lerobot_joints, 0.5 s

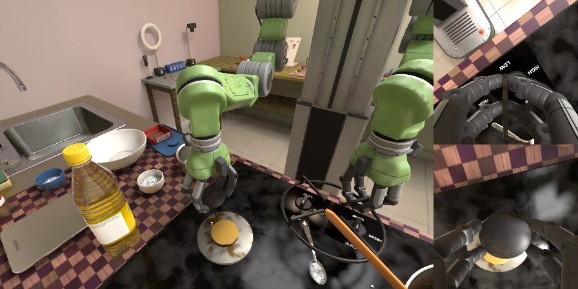R joints -16 15 53 40 127 139 -29, 572 -56 74, -2 0 -100, -99 14 2, 55, tips 19 -36 147, 18 35 147, -18 33 146, -18 -34 146. L joints 1 -51 88 75 116 151 -7, 369 212 72, -4 3 -100, 55 84 0, 0, tips 19 6 146, 18 -9 146, -18 -5 145, -18 5 146. Torso joints 794. Base. Camera 797 192 444, -59 -58 -56, -68 74 -5
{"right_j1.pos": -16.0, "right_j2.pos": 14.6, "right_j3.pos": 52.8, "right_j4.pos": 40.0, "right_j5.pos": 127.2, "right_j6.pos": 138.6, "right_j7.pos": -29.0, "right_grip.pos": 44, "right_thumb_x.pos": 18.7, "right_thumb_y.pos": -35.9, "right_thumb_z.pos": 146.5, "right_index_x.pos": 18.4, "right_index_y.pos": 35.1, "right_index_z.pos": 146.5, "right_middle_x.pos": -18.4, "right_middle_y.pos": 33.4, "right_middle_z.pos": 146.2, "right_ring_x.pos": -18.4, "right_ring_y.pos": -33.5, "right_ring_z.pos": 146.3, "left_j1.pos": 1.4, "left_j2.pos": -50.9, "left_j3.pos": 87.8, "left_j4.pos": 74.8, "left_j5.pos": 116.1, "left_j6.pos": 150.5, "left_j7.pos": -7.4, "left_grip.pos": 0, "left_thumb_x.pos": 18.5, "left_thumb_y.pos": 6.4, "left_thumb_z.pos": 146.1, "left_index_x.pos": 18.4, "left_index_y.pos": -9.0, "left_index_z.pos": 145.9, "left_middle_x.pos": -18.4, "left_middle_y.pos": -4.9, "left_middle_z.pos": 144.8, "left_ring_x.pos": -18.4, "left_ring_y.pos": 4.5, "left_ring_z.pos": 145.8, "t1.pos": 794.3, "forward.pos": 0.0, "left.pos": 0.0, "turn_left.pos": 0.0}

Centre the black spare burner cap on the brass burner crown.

{"right_j1.pos": -21.0, "right_j2.pos": 27.6, "right_j3.pos": 37.0, "right_j4.pos": 37.5, "right_j5.pos": 134.9, "right_j6.pos": 127.7, "right_j7.pos": -16.6, "right_grip.pos": 32, "right_thumb_x.pos": 18.5, "right_thumb_y.pos": -27.4, "right_thumb_z.pos": 145.0, "right_index_x.pos": 18.4, "right_index_y.pos": 21.8, "right_index_z.pos": 143.9, "right_middle_x.pos": -18.4, "right_middle_y.pos": 21.2, "right_middle_z.pos": 143.7, "right_ring_x.pos": -18.4, "right_ring_y.pos": -21.2, "right_ring_z.pos": 143.7, "left_j1.pos": 1.5, "left_j2.pos": -51.2, "left_j3.pos": 87.7, "left_j4.pos": 75.3, "left_j5.pos": 116.3, "left_j6.pos": 150.5, "left_j7.pos": -7.4, "left_grip.pos": 0, "left_thumb_x.pos": 18.4, "left_thumb_y.pos": -16.8, "left_thumb_z.pos": 132.5, "left_index_x.pos": 20.4, "left_index_y.pos": 24.0, "left_index_z.pos": 125.9, "left_middle_x.pos": -18.4, "left_middle_y.pos": 24.3, "left_middle_z.pos": 125.6, "left_ring_x.pos": -18.4, "left_ring_y.pos": -25.7, "left_ring_z.pos": 124.9, "t1.pos": 794.4, "forward.pos": 0.0, "left.pos": 0.0, "turn_left.pos": 0.0}
